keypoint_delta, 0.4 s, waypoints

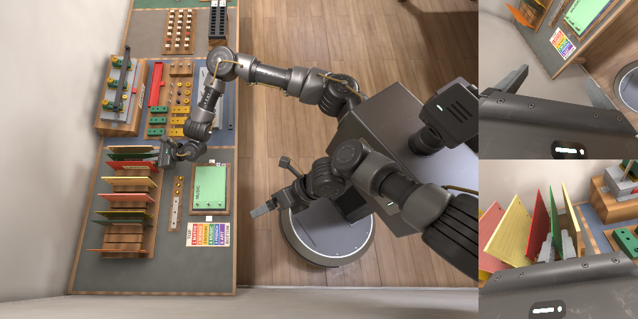R -385 977 418, -94 34 1, 1 0 100, 15. L 59 778 176, -60 78 -15, 68 61 41, 110. Base. Camera 1063, -3 92 38, 100 3 0

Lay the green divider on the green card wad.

R501504500499499514499499485 L500500500 B500500500
